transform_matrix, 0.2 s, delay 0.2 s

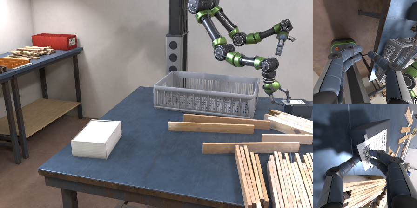R 662 -574 80, 69 11 -72, 71 11 70, 20, tips 0 -20 146, 12 18 147, -12 18 147. L 619 -12 248, -16 -41 -90, -2 -91 42, 13, tips 0 16 146, 12 -15 147, -12 -15 147. Base. Camera 525 -2495 717, -29 89 -34, 95 31 -1
right matrix: -0.158 0.710 0.686 0.662 0.987 0.110 0.113 -0.574 0.004 0.695 -0.719 0.080; gripper: 0.020; thumb: 0.000 -0.020 0.146; index: 0.012 0.018 0.147; middle: -0.012 0.018 0.147
left matrix: 0.987 -0.016 -0.162 0.619 -0.083 -0.908 -0.411 -0.012 -0.140 0.419 -0.897 0.248; gripper: 0.013; thumb: 0.000 0.016 0.146; index: 0.012 -0.015 0.147; middle: -0.012 -0.015 0.147
base: 0.000 0.000 0.000

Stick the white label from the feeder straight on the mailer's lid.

right matrix: -0.157 0.711 0.686 0.663 0.988 0.111 0.112 -0.574 0.004 0.695 -0.719 0.082; gripper: 0.005; thumb: 0.000 -0.012 0.146; index: 0.012 0.008 0.147; middle: -0.012 0.008 0.147
left matrix: 0.987 -0.016 -0.162 0.618 -0.083 -0.907 -0.412 -0.012 -0.140 0.420 -0.897 0.248; thumb: 0.000 0.015 0.146; middle: -0.012 -0.014 0.147
